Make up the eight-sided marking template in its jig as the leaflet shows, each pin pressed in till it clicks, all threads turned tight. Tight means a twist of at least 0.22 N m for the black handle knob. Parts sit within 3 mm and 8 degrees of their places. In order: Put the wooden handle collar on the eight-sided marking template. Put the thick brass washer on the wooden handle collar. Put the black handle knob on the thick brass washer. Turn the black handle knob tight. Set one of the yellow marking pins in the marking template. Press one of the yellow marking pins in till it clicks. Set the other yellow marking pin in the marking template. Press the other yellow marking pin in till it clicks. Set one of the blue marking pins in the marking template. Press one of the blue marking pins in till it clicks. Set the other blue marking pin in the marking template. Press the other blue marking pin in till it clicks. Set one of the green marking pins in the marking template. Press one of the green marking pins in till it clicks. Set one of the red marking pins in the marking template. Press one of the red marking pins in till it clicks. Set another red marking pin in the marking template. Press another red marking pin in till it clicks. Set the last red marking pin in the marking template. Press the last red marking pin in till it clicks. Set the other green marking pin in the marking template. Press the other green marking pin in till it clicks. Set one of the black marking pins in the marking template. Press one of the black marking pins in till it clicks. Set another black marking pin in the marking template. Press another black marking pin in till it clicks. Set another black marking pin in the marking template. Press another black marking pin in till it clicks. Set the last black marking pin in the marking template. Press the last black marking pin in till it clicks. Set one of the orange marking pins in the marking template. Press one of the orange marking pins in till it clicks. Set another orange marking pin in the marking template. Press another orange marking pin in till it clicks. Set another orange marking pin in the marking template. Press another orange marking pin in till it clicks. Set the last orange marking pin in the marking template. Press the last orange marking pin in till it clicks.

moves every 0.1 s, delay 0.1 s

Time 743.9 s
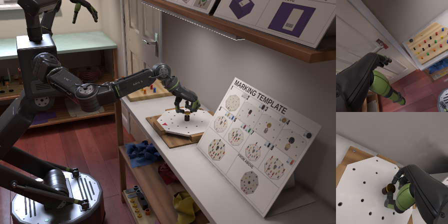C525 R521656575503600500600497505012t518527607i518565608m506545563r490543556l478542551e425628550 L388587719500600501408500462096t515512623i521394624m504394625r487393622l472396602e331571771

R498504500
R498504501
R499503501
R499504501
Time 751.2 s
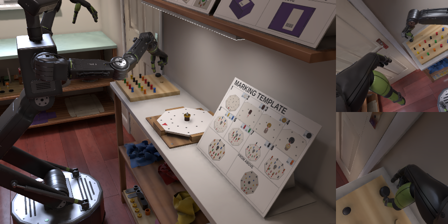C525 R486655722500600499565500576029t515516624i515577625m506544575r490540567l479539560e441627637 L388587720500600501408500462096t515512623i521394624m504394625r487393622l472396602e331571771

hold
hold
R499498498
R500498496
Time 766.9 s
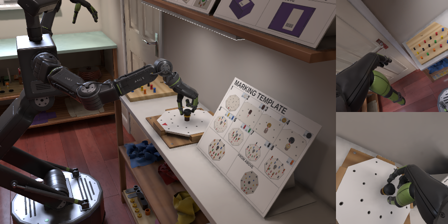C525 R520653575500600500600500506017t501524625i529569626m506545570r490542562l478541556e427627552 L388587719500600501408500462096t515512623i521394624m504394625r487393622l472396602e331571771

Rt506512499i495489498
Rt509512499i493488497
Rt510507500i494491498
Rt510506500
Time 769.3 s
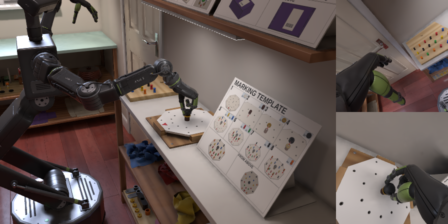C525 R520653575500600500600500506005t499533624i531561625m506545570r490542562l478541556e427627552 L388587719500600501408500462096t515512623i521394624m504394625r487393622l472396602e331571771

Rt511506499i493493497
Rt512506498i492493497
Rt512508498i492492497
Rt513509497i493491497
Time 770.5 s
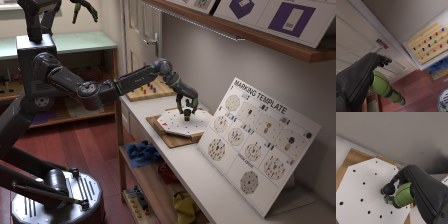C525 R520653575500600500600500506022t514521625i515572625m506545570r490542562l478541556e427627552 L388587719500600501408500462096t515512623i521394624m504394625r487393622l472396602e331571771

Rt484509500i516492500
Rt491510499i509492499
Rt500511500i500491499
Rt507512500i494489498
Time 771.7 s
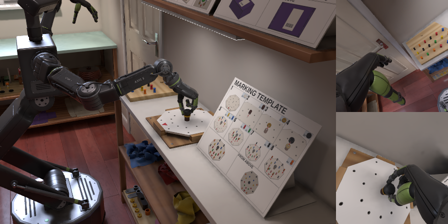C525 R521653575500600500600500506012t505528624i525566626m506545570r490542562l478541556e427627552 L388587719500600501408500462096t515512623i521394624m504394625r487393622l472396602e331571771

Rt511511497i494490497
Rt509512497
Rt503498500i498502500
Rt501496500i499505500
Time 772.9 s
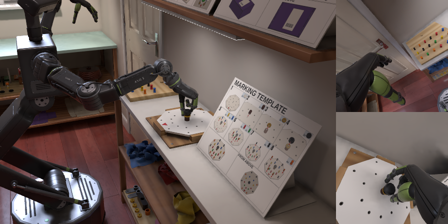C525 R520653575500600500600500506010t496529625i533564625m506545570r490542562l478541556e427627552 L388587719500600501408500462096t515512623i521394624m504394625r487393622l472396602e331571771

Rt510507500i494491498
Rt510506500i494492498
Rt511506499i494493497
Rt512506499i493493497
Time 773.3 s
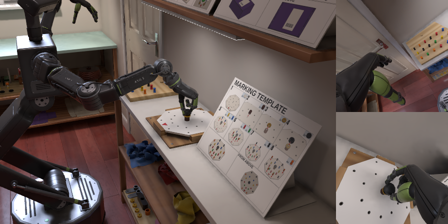C525 R520653575500600500600500506006t499532625i530562626m506545570r490542562l478541556e427627552 L388587719500600501408500462096t515512623i521394624m504394625r487393622l472396602e331571771

Rt512507498i492493497
Rt513508498i492492497
Rt513509497i492491497
Rt512510497i493490497
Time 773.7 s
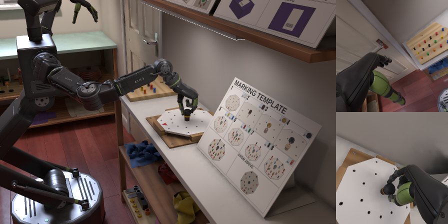C525 R520653575500600500600500506013t505527625i523566626m506545570r490542562l478541556e427627552 L388587719500600501408500462096t515512623i521394624m504394625r487393622l472396602e331571771

Rt510511497
Rt505499500i497501500
Rt502497500i499504500
Rt501496500i500505500
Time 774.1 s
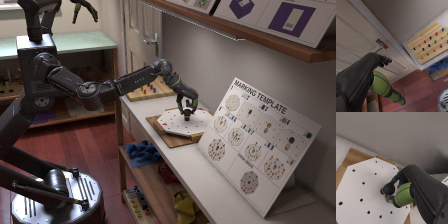C525 R520653575500600500600500506016t514525625i515568625m506545570r490542562l478541556e427627552 L388587719500600501408500462096t515512623i521394624m504394625r487393622l472396602e331571771

Rt496497500i504503500
Rt489501500i511500500
Rt483506500i516494500
Rt484509500i515492500
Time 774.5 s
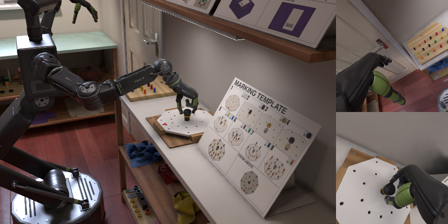C525 R520653575500600500600500506022t510521625i519572626m506545570r490542562l478541556e427627552 L388587720500600501408500462096t515512623i521394624m504394625r487393622l472396602e331571771

Rt492509499i507491499
Rt502511499i499490498
Rt509512499i494488497
Rt511508500i494491498
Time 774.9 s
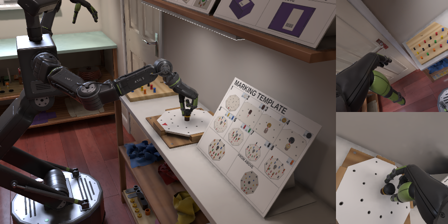C525 R520653575500600500600500506007t497532624i532563625m506545570r490542562l478541556e427627552 L388587719500600501408500462096t515512623i521394624m504394625r487393622l472396602e331571771

Rt510506500i494492498
Rt510505500
Rt510506499i493492497
Rt511506498i492493497
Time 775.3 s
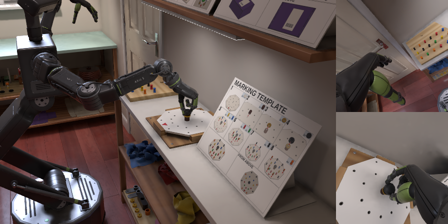C525 R520653575500600500600500506007t501532625i530563625m506545570r490542562l478541556e427627552 L388587719500600501408500462096t515512623i521394624m504394625r487393622l472396602e331571771

Rt512507498i491493497
Rt513508497i492492497
Rt512510497i493491497
Rt511511497i495490497
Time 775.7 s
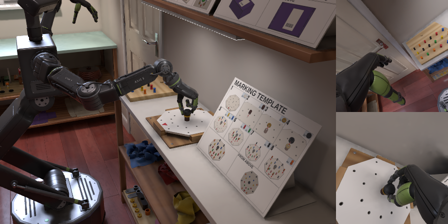C525 R520653575500600500600500506014t507527625i521567625m506545570r490542562l478541556e427627552 L388587719500600501408500462096t515512623i521394624m504394625r487393622l472396602e331571771

Rt505500500i495501500
Rt503498500i498503500
Rt501496500i499505500
Rt499497500i502504500
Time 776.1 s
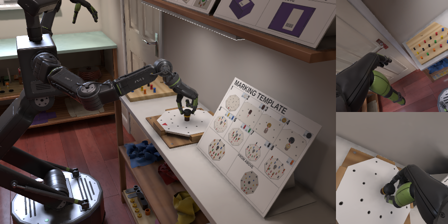C525 R520653575500600500600500506018t514524625i515569625m506545570r490542562l478541556e427627552 L388587719500600501408500462096t515512623i521394624m504394625r487393622l472396602e331571771

Rt491499500i508501500
Rt485503500i515496500
Rt483508500i516492500
Rt489509500i511491500
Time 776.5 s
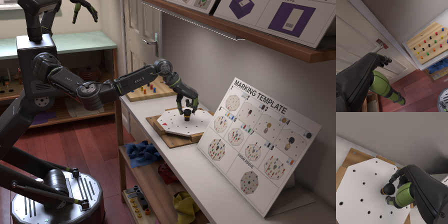C525 R520653575500600500600500506021t507522625i523572626m506545570r490542562l478541556e427627552 L388587719500600501408500462096t515512623i521394624m504394625r487393622l472396602e331571771

Rt498510499i502491499
Rt506512499i495489498
Rt510512499i493489497
Rt510507500i494491498
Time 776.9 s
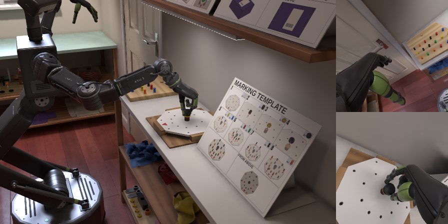C525 R520653575500600500600500506005t498533624i532562625m506545570r490542562l478541556e427627552 L388587719500600501408500462096t515512623i521394624m504394625r487393622l472396602e331571771

Rt510506500i494492498
Rt511505499i494493497
Rt512506499i493493497
Rt512507498i492493497
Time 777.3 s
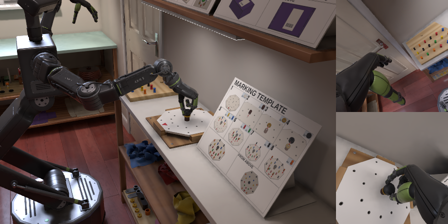C525 R520653575500600500600500506008t501531625i529563626m506545570r490542562l478541556e427627552 L388587719500600501408500462096t515512623i521394624m504394625r487393622l472396602e331571771

Rt513508498i492492497
Rt513509497i492491497
Rt512510497i494490497
Rt510511497i496490497
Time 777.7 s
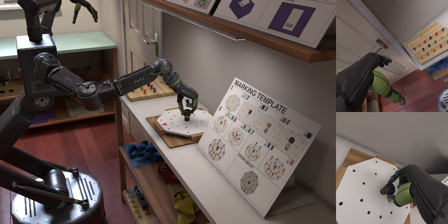C525 R520653575500600500600500506014t508526625i520567626m506545570r490542562l478541556e427627552 L388587719500600501408500462096t515512623i521394624m504394625r487393622l472396602e331571771

Rt504499500i497502500
Rt502496500i498505500
Ri500505500
Rt496498500i506503500
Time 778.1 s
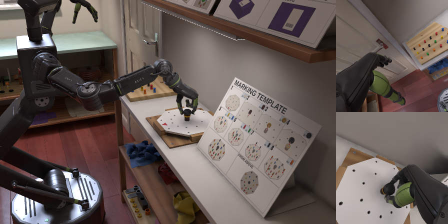C525 R520653575500600500600500506018t514524625i515570626m506545570r490542562l478541556e427627552 L388587719500600501408500462096t515512623i521394624m504394625r487393622l472396602e331571771

Rt488502500i513498500
Rt483506500i517493500
Rt485508500i514492500
Rt494510499i506491499
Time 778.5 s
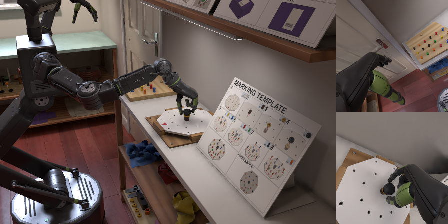C525 R520653575500600500600500506019t504523625i527570626m506545570r490542562l478541556e427627552 L388587719500600501408500462096t515512623i521394624m504394625r487393622l472396602e331571771

Rt503512499i497490498
Rt509513499i493488497
Rt510507500i493491498
Rt510506500i494492498
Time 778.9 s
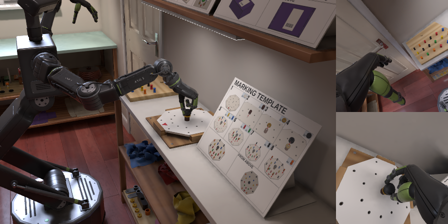C525 R520653575500600500600500506005t498533624i532562625m506545570r490542562l478541556e427627552 L388587719500600501408500462096t515512623i521394624m504394625r487393622l472396602e331571771

Rt511505500i494492498
Rt511506499i493492497
Rt511507498i492493497
Rt512507498i491492497
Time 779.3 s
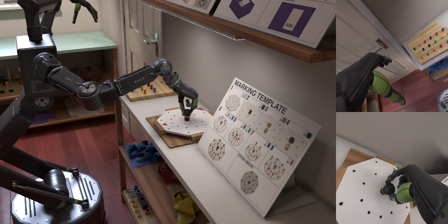C525 R520653575500600500600500506009t502530625i528564626m506545570r490542562l478541556e427627552 L388587719500600501408500462096t515512623i521394624m504394625r487393622l472396602e331571771

Rt512509497i492492497
Rt512510497i494491497
Rt510511497i495490497
Rt504500500i496501500
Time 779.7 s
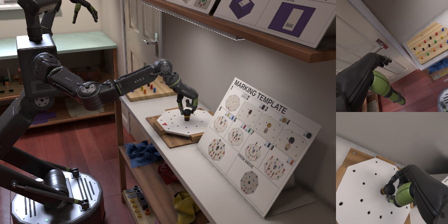C525 R520653575500600500600500506015t511526625i518567626m506545570r490542562l478541556e427627552 L388587719500600501408500462096t515512623i521394624m504394625r487393622l472396602e331571771

Rt502497500i498504500
Rt501496500i500505500
R499499501t497497500i503504500
Rt491500500i510501500
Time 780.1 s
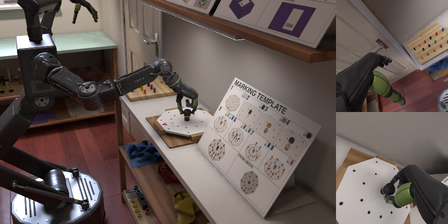C525 R520653575500600500600500506020t515523625i515571625m506545570r490542562l478541556e427627552 L388587719500600501408500462096t515512623i521394624m504394625r487393622l472396602e331571771

Rt484505500i515495500
Rt484508500i516492500
Rt490509499i509491499
Rt500511499i501490499
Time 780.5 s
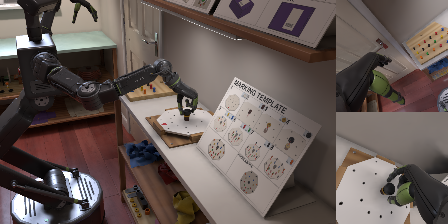C525 R520653575500600500600500506016t500525625i530568626m506545570r490542562l478541556e427627552 L388587719500600501408500462096t515512623i521394624m504394625r487393622l472396602e331571771

Rt507512499i494489498
Rt509511499i493489497
Rt510507500i494492498
Rt510506500i494492498
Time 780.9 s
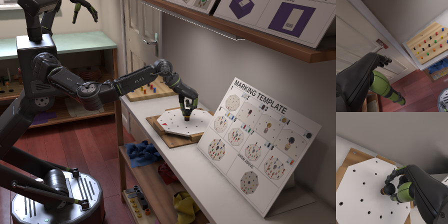C525 R520653575500600500600500506005t498533624i531562625m506545570r490542562l478541556e427627552 L388587719500600501408500462096t515512623i521394624m504394625r487393622l472396602e331571771

Rt511506499i493493497
Rt512506499i492493497
Rt513507498i492492497
Rt513508498i492492497
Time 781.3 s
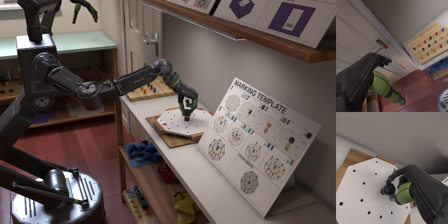C525 R520653575500600500600500506010t502529624i527565626m506545570r490542562l478541556e427627552 L388587719500600501408500462096t515512623i521394624m504394625r487393622l472396602e331571771

Rt513510497i493491497
Rt512511497i495490497
Ri497489497
Rt504498500i498502500
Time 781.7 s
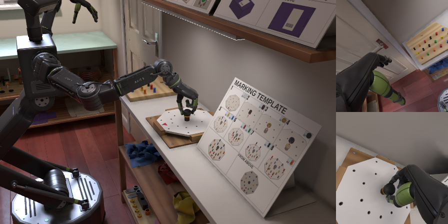C525 R520653575500600500600500506016t511526625i517568626m506545570r490542562l478541556e427627552 L388587719500600501408500462096t515512623i521394624m504394625r487393622l472396602e331571771

Rt502496500i499505500
Rt499496500i501505500
Rt493498500i507502500
Rt486502500i514497500
